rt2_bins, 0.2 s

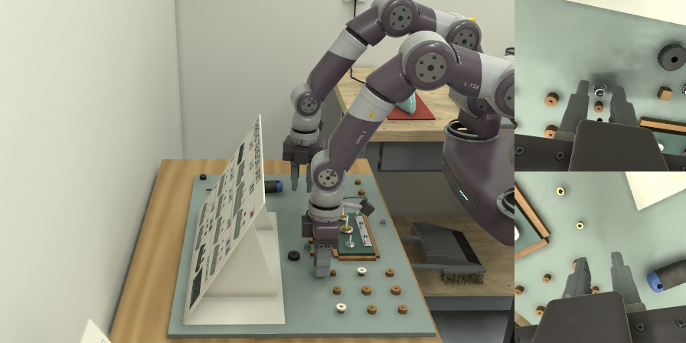R 482 -128 78, 0 0 -100, 97 -25 0, 26. L 460 160 38, 0 1 -100, 0 -100 -1, 27. Base. Camera 604 1219 781, -1 -90 -44, -100 1 0

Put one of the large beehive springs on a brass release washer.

0 128 128 128 128 128 128 184 128 128 121 128 128 128 181 128 128 128
